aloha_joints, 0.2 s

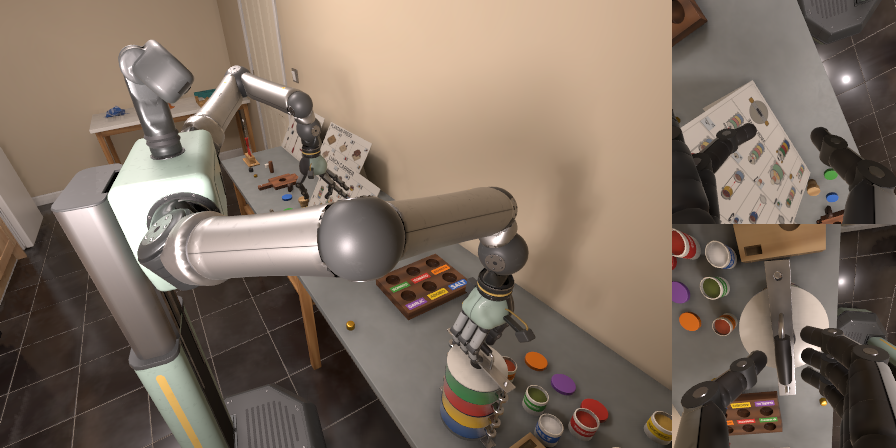R joints 120 44 -134 83 -70 23 -64, 585 -392 1042, -1 0 -100, -99 -16 1, 33, tips 0 -26 145, 23 24 146, 0 24 147, -23 24 146. L joints 129 60 -123 130 -79 15 134, 412 298 1074, 0 0 -100, -93 37 0, 53, tips 0 36 145, 23 -101 131, 0 -35 146, -23 -103 129. Torso joints 798. Base. Camera 210 -784 1665, 20 81 -55, 96 -28 -7
[2.259, 1.045, -2.154, 2.262, -1.381, 0.265, 2.334, 0.42, 0.000, 0.036, 0.145, 0.023, -0.101, 0.131, 0.000, -0.035, 0.146, -0.023, -0.103, 0.129, 2.086, 0.775, -2.339, 1.451, -1.228, 0.405, -1.122, 0.26, 0.000, -0.026, 0.145, 0.023, 0.024, 0.146, 0.000, 0.024, 0.147, -0.023, 0.024, 0.146, 0.798, 0.000, 0.000, 0.000]

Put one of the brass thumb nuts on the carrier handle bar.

[2.260, 1.045, -2.154, 2.262, -1.381, 0.265, 2.334, 0.42, 0.000, 0.036, 0.145, 0.023, -0.103, 0.129, 0.000, -0.035, 0.147, -0.023, -0.102, 0.129, 2.105, 0.773, -2.335, 1.451, -1.249, 0.417, -1.127, 0.26, 0.000, -0.026, 0.145, 0.023, 0.024, 0.146, 0.000, 0.025, 0.147, -0.023, 0.024, 0.146, 0.798, 0.000, 0.000, -0.001]
